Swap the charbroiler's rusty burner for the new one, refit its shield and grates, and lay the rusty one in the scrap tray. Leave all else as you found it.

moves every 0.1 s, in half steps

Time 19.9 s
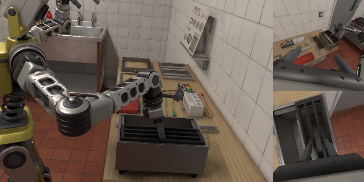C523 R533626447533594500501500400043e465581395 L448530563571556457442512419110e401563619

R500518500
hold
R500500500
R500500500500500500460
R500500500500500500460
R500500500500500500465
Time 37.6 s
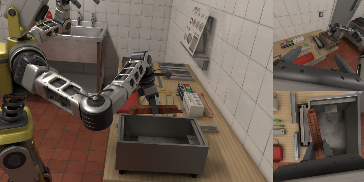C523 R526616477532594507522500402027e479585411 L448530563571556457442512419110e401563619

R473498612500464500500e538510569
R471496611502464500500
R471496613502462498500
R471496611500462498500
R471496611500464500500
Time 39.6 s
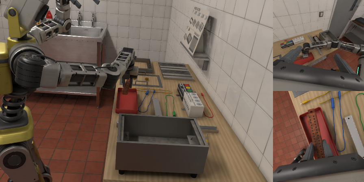C523 R499639582504594533599500487027e478591494 L448530563571556457442512419110e401563619

R500578496500500500500
R500544496
R500512498
hold
hold
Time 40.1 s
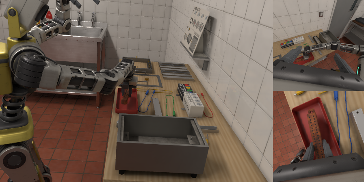C523 R499651582504594533599500487027e476596495 L448530563571556457442512419110e401563619

R500514500
R500532500500502500500
R498536498
R500526500
R500522500
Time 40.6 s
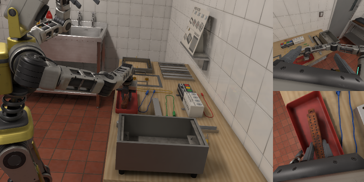C523 R499658582505594533599500486027e474599496 L448530563571556457442512419110e401563619

R500518500
R500508500
hold
hold
R500502500500500500522
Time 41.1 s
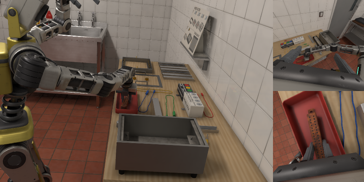C523 R499661582505594533599500486027e473600496 L448530563571556457442512419110e401563619

hold
hold
hold
R500496498
R500468498
R500440498500502500500
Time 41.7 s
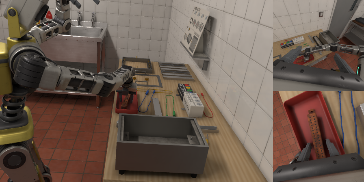C523 R499658582505594533599500486049e474599496 L448530563571556457442512419110e401563619

R502436484500510500500
R506448466500520500500
R510468447500534500500e533508441
R512488431500548500500e532516433
R513500423500554500500e526518429
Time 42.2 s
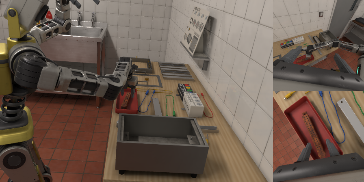C523 R501646571513594531592500462049e482598483 L448530563571556457442512419110e401563619

R512500419500554500500
R512500419500554502500
R512502419500554502500
R512500419500554500500
R512500419500554500500
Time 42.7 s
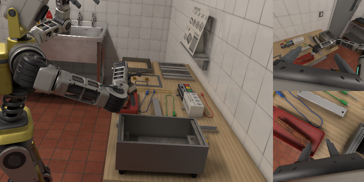C523 R504646549527594521562500421049e487602465 L448530563571555457442512419110e401563619

R512500419500554500500
R512502419500552500500
R510502419500552502500
R509500421500552500500
R508506432498548500500
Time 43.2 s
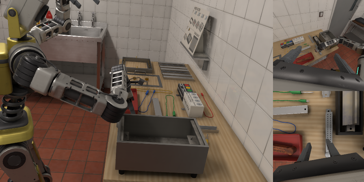C523 R506646529533594508521501402049e487604451 L448530563571556457442512419110e401563619

R506514448498538500500
R504520468500522500500
R502520484
R501516494
R500512498
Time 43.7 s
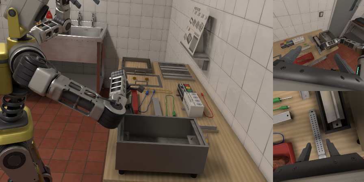C523 R508651518535594500498500400049e486607447 L448530563571556457442512419110e401563619

R500508500
hold
R500502502
hold
hold
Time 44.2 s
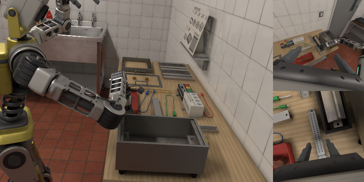C523 R508652518535594500498500400049e486607447 L448530563571556457442512419110e401563619

hold
R500518500
R500536500
R500544500498498502500
R500540502
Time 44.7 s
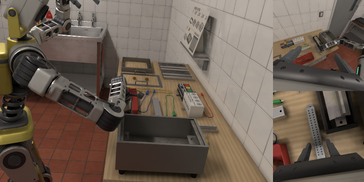C523 R508659518534594499499499400049e484609447 L448530563571556457442512419110e401563619

R500524502
R498510500
hold
hold
R500498500500500500460
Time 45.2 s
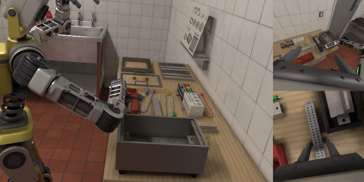C523 R507662519534594499499499400049e484611447 L448530563571556457442512419110e401563619

R500498500500500500460
R502500500500500500460
R502500500500500500490
R502500500500500500490
R500500500500500500490
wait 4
R500468500
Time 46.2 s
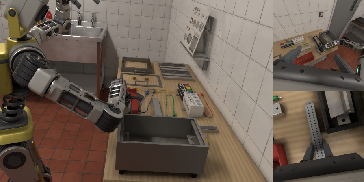C523 R507662519534594499499500400027e484611447 L448530563571556457442512419110e401563619

R500434500
R502402502
R500388500
R502384500e528426503
R502386496e530402500
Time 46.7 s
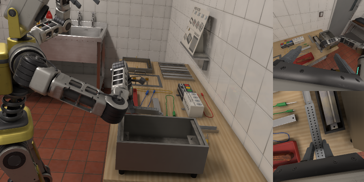C523 R507641519533594499499500400027e489599448 L448530563571556457442512419110e401563619

R506392481e522398480
R511402459e511408457
R518428432e498438429
R525456410e486468412
R528478401500500498500e475488400
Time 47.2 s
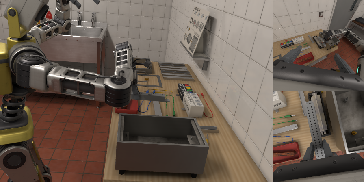C523 R511617504533594499499500400027e490580434 L448530563571555457442512419110e401563619

R528490397e467496404
R528496395e459498403
R528496395e452496408
R528496397e447496415
R528496401498498498500e448492427
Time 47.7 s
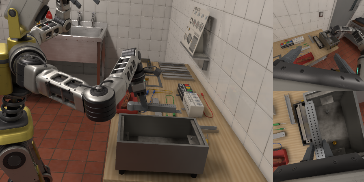C523 R518616479534594500499500400027e479579409 L449530563571556457442512419110e401563619

R522498412
R519496428
R512502451
R507508473
R503508488
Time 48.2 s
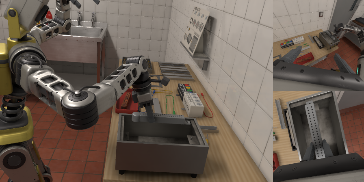C523 R524617459534594500501500400027e469578398 L448530563571556457442512419110e401563619

R500506496
R500504500
hold
R500498502
hold
hold
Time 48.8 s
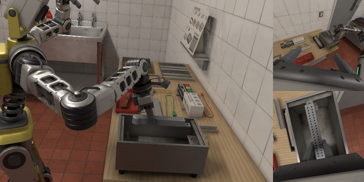C523 R524619458534594500500499400027e469578397 L448530563571556457442512419110e401563619

hold
R498528500502500498500
R498560500
R498582500
R500582502500498498500
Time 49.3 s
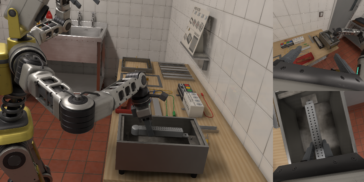C523 R524633458534594500501500400027e467580397 L448530563571556457442512419110e401563619

R498564502
R498538500
R500524500
R500520502
R498520502
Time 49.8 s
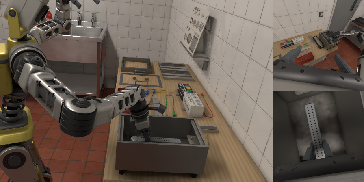C523 R524644459534594501501500400027e468583397 L448530563571556457442512419110e401563619

R498518500
R500510500
hold
hold
hold
R500508498500500500522
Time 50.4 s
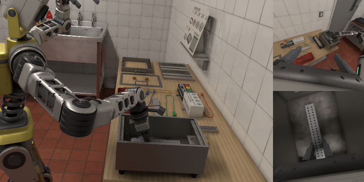C523 R524645459535594501501500400027e468584397 L448530563571555457442512419110e401563619

hold
R500506500
hold
R498482500
R500452500
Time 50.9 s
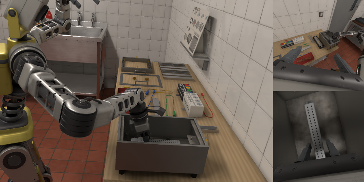C523 R524645459535594500501500400049e468584397 L448530563571556457442512419110e401563619

R500424500
R502406502
R510406515500502500472
R526418539
R541442563500500498500
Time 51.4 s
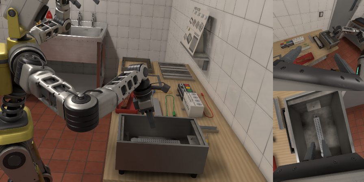C523 R526622462535594500501500400021e472580400 L448530563571556457442512419110e401563619

R551472580
R556492587500500496500e559500583
R558498589
R558504587500500496500
R556516587500500496500
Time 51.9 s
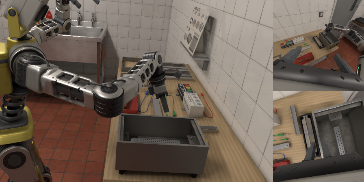C523 R541618486537593501501500400021e487581423 L448530563571556457442512419110e401563619

R551538576500500496500
R541566559500500496500
R526582537
R512582518
R505568505
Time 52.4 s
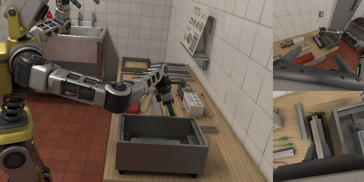C523 R551635500538592500500500400021e490588439 L448530563571556457442512419110e401563619

R500548500
R500530500
R500518500
R500510500
R500508498
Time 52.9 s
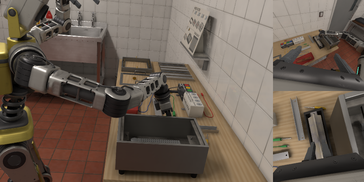C523 R551643500539592501501501400021e490591439 L448530563571556457442512419110e401563619

hold
R500502500
hold
hold
hold
R500522498
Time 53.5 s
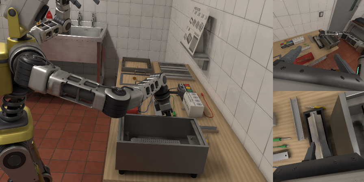C523 R551644500539592501501501400021e490591439 L448530563571556457442512419110e401563619

R500540498498502500500
R500532498
R500510500
hold
R500500500500500500478
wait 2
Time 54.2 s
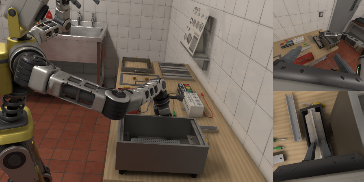C523 R551649499539592500500500400021e489594440 L448530563571556457442512419110e401563619

hold
hold
hold
hold
hold
R500470500500500500500
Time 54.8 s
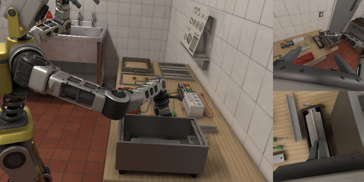C523 R551649499539592500500500400005e489593440 L448530563571556457442512419110e401563619

R500436500
R502404500
R498392496
R490392483
R482404464
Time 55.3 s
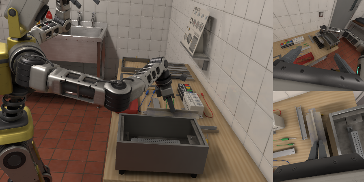C523 R549623497539592500500500400005e491584437 L448530563571556457442512419110e401563619

R471430436
R463456417
R459478407
R457492402
R455500402
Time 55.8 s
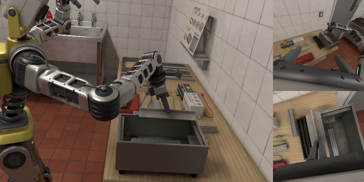C523 R539615473539592500500500400005e483581415 L448530563571556457442512419110e401563619

R457502406
R466516426
R476528449
R487520474
hold
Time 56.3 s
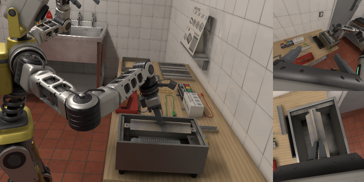C523 R532620459539592500500500400005e471580400 L448530563571556457442512419110e401563619

R500498500
R500498500
hold
R500502498500498500500
R502510498
R502528498
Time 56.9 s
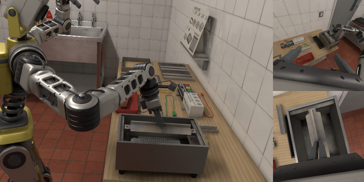C523 R533622458539592500501500400005e470580399 L448530563571556457442512419110e401563619

R500542500
R498538500
R498524500
R498516500
R500516500
